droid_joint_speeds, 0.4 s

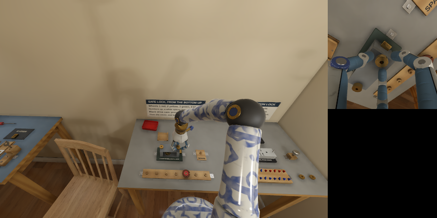R joints 20 45 39 104 -39 45 -146, 518 79 94, 1 0 -100, -99 -12 -1, 36, tips 0 -26 147, 22 13 147, -22 13 147. Torso joints 572. Base. Camera 25 154 806, 77 3 -64, 4 -100 0

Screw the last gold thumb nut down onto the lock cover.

[0.10, 0.08, 0.15, 0.00, -0.17, 0.06, -0.67, 0.75, 0.000, 0.000, 0.000, 0.000, 0.000, 0.000, 0.000, 0.000, 0.000, 0.000, 0.000, 0.000, 0.000]
